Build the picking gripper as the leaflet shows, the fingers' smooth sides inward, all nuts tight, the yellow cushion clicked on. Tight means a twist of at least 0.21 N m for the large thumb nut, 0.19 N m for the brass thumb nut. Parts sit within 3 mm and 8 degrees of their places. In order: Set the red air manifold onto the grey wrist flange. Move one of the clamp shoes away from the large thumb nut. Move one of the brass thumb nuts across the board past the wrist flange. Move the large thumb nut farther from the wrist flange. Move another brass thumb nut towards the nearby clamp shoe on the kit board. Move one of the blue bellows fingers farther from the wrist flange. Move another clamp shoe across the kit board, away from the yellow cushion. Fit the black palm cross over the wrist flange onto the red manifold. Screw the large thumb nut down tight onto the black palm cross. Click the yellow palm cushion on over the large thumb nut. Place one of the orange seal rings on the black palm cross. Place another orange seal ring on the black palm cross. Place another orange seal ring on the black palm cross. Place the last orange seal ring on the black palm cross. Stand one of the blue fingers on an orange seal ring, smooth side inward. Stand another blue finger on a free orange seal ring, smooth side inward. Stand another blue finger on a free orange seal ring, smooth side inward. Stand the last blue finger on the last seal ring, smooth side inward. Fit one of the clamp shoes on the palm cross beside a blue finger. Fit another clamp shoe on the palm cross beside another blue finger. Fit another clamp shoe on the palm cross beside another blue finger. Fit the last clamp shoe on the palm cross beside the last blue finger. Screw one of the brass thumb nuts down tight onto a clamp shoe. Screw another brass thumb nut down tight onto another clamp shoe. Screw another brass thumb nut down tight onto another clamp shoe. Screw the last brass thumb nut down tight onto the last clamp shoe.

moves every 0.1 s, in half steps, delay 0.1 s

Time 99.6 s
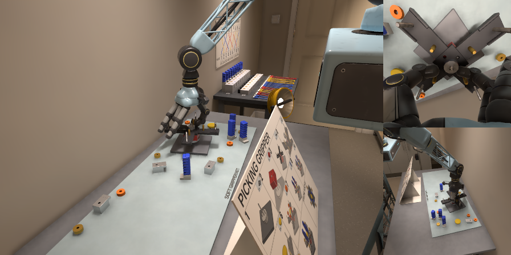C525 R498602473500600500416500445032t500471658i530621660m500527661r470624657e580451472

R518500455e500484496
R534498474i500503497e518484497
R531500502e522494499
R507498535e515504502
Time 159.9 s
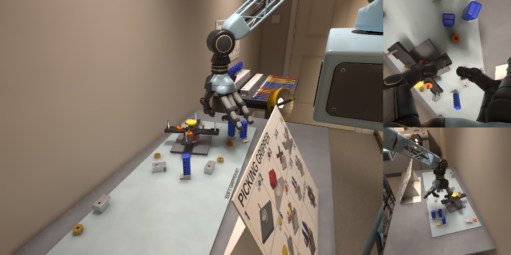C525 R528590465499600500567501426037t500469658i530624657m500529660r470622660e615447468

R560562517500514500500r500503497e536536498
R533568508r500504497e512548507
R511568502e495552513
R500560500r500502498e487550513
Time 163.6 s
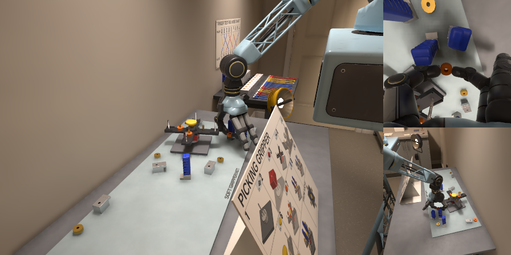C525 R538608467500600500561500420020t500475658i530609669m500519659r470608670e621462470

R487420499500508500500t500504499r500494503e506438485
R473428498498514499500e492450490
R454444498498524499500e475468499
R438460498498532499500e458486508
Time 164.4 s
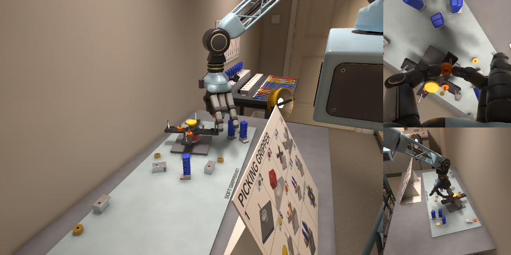C525 R521588467501600500533500405019t500476658i530605672m500519660r470601673e613448469

R445506498499528502500
R462506498500520500500
R479504499
hold
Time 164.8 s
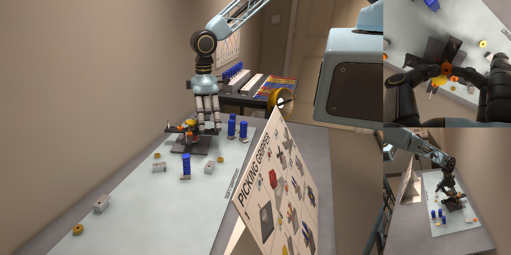C525 R511589466501600500515500401019t500476658i530605672m500519660r470601673e603451471

hold
hold
R500510500
R498522499499500502500e500520504
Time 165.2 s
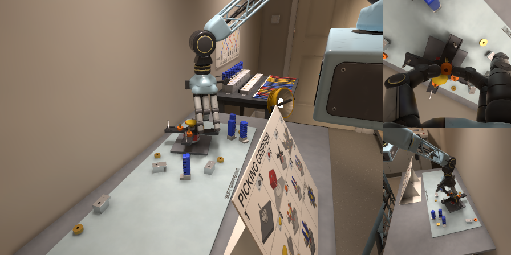C525 R510589466500600500515500401019t500476658i530605672m500519660r470601673e602451471

R497528498e499526506
R498526499e497524505
R499522497502500501500e495518504
R501520498
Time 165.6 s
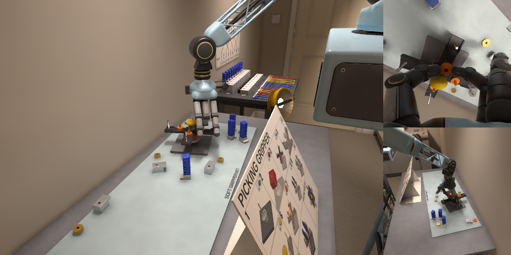C525 R510595466500600499515500401019t500476658i530605672m500519660r470601673e601455473

R500518500
R500518500
R498518499
R500520500
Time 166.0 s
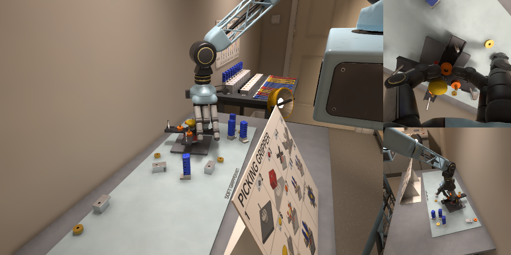C525 R510598466499600500515500401019t500476658i530605672m500519660r470601673e601457473

R500522500
R500522500e498520503
R500514500
hold
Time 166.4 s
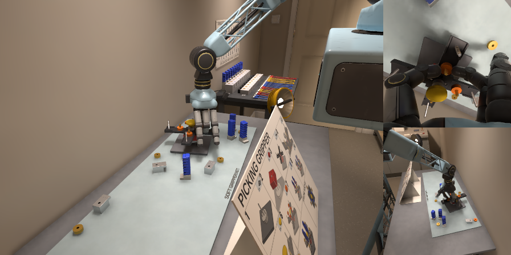C525 R510603466499600500515500401019t500476658i530605672m500519660r470601673e599461474

hold
R500502500t500502499i500505497m500496498r500499500
R500500500t500501500i500502499m500498500r500499500
Rt500499500i500499500m500500501r500501500
Ri500498501m500501500r500501500
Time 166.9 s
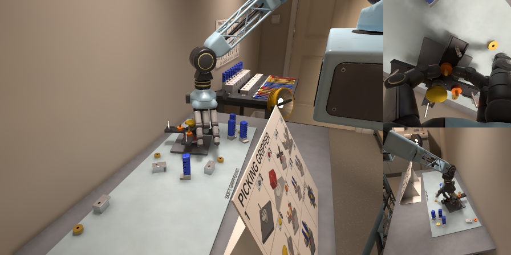C525 R510603466499600500515500401020t500476658i530607671m500519660r470600673e599461474

R500500500t500499500
R500496500t500499500m500502500
R500484500t500497500i500502499m500504500r500501499
R500470500t500492500i500506496m500509500r500509495
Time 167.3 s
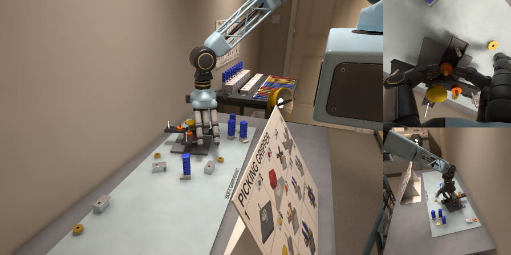C525 R510602466499600500515500401023t500474658i530605672m500521660r470601673e600461474

R500458500t500494500i500513491r500515491e513474494
R501452503500502500500t500497500m500505500r500515490
R494452522498508499500i500510492r500513490
R485452549498516499500r500509492
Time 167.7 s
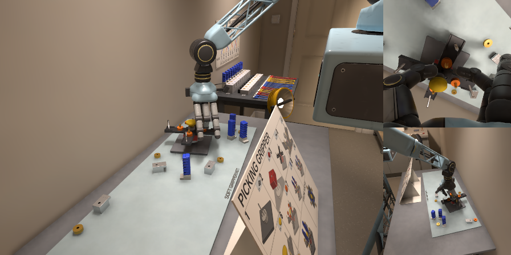C525 R510595466499600500514501401037t500469658i530616664m500529660r470614665e602456473

R475460581498526499500i500505496r500506495e498494499
R471464604500534500500i500505496r500504497e492504502
R470474617500538500500i500505496e481512505
R467484618500538500500i500504496e473520507
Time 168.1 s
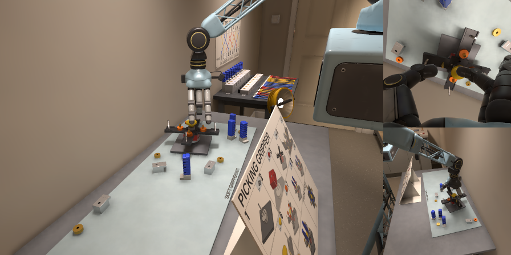C525 R506586481500600500497500400037t500469658i530620661m500529660r470624657e601453472

R466500615501538498500e464530509
R468512616503538499500i500503497e456540511
R467532618503538499500i500505496e448558513
R470550613503536499500
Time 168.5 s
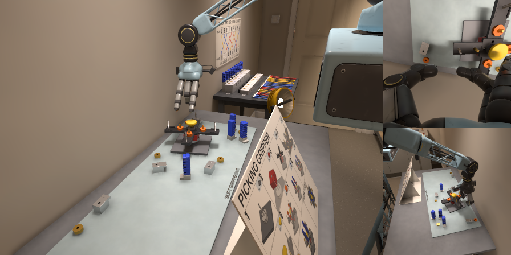C525 R499585505500600499470499404037t500469658i530621661m500529660r470625657e594459474

R474568591502530501500i500503497
R481574568503522499500
R490576536503512499500e464560502
R496574514504504500500e483554501
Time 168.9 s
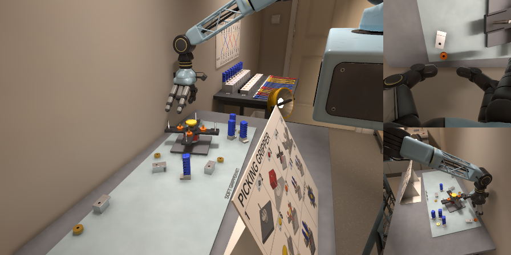C525 R494597524500600498450498413037t500469658i530625657m500529660r470625657e582474476

R500566500
R501552498
R501530498
hold
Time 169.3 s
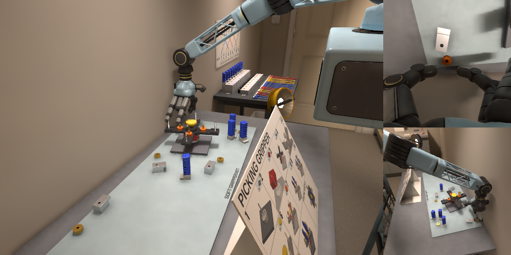C525 R493610526500600499449500414037t500469658i530625657m500529660r470625657e579483476

hold
hold
R498520499
R497538501
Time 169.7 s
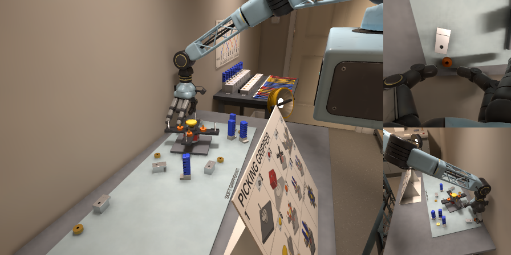C525 R493612526500600500449500414037t500469658i530625657m500529660r470625657e579484476

R497552501e488542497
R497546501t500502500m500498500
R500528500t500505500m500495500
Rm500495500
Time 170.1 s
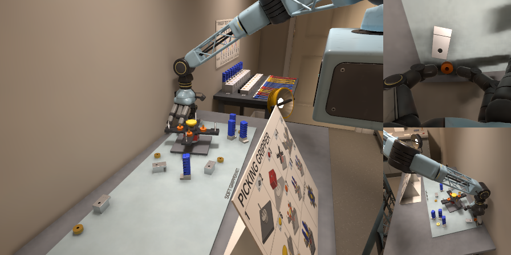C525 R493620526500600500449500414036t500469658i530625657m500529660r470625657e576491475

Rm500496501
R500504500t500503501m500496501
Rm500496501
Rt500503500m500496500
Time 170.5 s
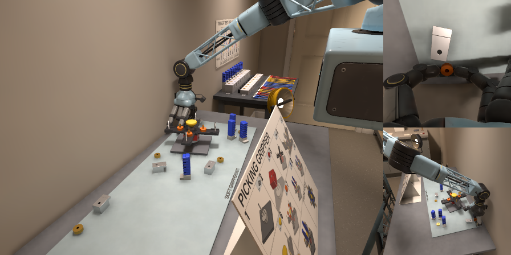C525 R493621526500600500449500414026t500473658i530625657m500523660r470625657e576491475

Rt500503500m500495500
Rt500504500m500495500
Rt500500499i500499501m500498500r500499501
Rt500501499i500493506m500497498r500494505
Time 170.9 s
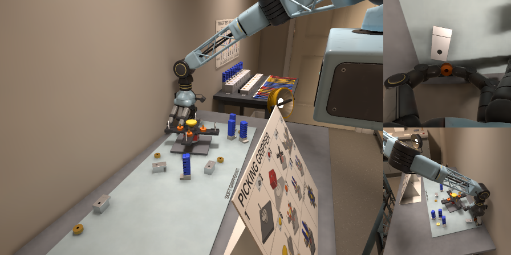C525 R493621526500600500449500414020t500476658i530625657m500519660r470625657e576491475

Rr500493506
R502500501t500503500i500492506m500496499r500492506
R502486501t500503500i500492506r500492506
R502468501i500492506r500492506
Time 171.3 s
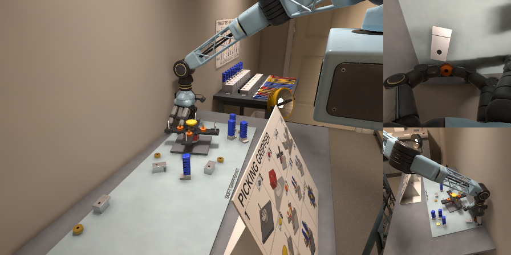C525 R493621526500600500449500414020t500475657i530620661m500519659r470618663e576491475

R499448502t500503499i500492506m500495499r500492505
R503436495500502500500i500492505r500492505e521458503
R520426475500516500500i500492505m500495498r500493504
R538424448500534500500t500504499i500492505r500493504
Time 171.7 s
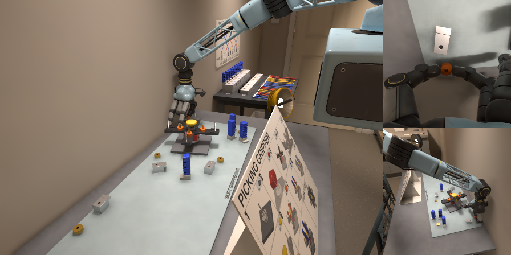C525 R493612526500600500448500414019t500476658i530610668m500518660r470608669e578484476

R543428432499552502500i500493504r500494503e560408496
R533440424497562501500e546418493
R526448425496566500500e534426490
R521454426496566500500e522426487
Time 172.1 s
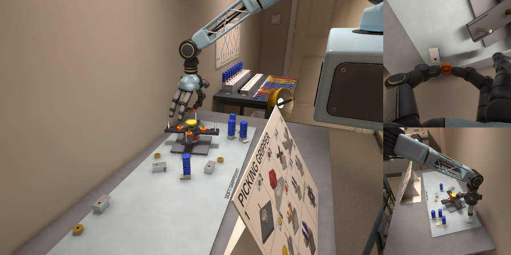C525 R500598514499600501424500435019t500476658i530601673m500518660r470601673e589466475

R518458427496568500500e513432487
R510466432498570499500e503442488
R501478436498570499500
R492488435497570501500e470448487
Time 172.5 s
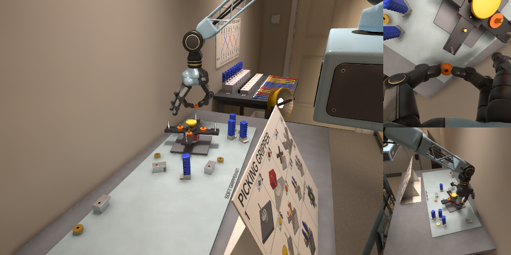C525 R504589499500600501402500479019t500476658i530601673m500518660r470600674e592451472

R489498433496574500500e434424477
R485502435497574501500e398406465
R486504445498564499500e396418464
R490506459498550499500e428452473
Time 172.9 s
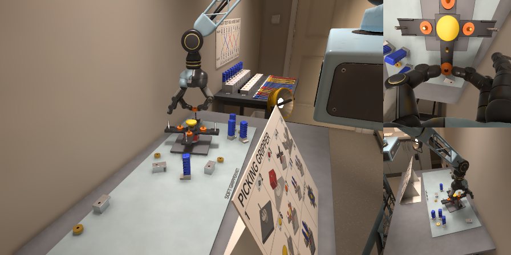C525 R502589486500600501405500530019t500476658i530601673m500518660r470600674e580436468

R497506477497530501500
hold
R501500498500502500500
hold
